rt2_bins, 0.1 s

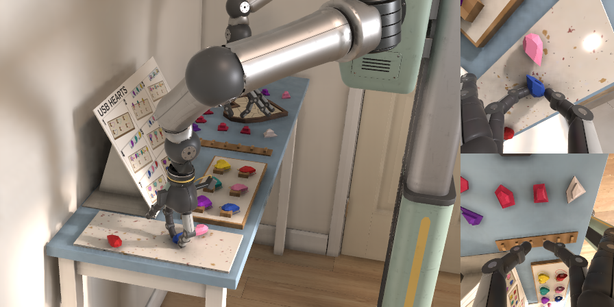R 425 -330 893, -7 14 -99, -100 1 7, 19, tips 0 -19 144, 23 103 129, 0 18 146, -23 99 132. L 430 272 827, 4 -3 -100, -72 69 -5, 22, tips 0 20 145, 23 -97 134, 0 -20 146, -23 -96 135. Base. Camera 77 1500 1669, 17 -88 -44, -97 -22 5

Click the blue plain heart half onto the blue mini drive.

0 128 128 128 128 128 128 217 128 128 128 128 128 128 128 128 128 128 128 128 128 128 128 128 128 128 241 128 128 128 128 130 129 128 128 128 128 130 129 128 128 128
